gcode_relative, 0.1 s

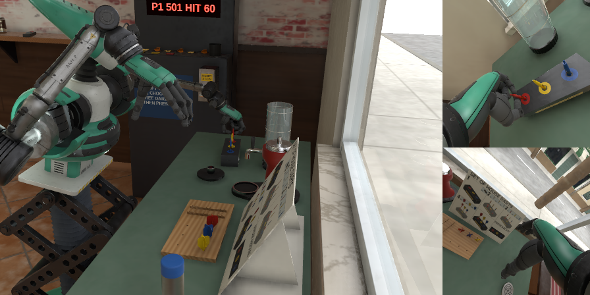R 402 -326 406, 0 0 -100, 100 0 0, 96, tips 15 -12 123, 21 106 124, 4 106 125, -13 107 122, -28 104 102. L 457 517 80, -2 10 -99, -99 -14 1, 6, tips 18 -32 106, 18 -62 108, 6 -43 74, -10 -41 66, -22 -39 59. Base. Camera 662 -1153 669, -14 92 -36, 99 16 2

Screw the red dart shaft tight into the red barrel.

T2 G91 G1 X-0.8 Y-0.2 Z0.9 A0.1 B0.4 C10.6 S5.3
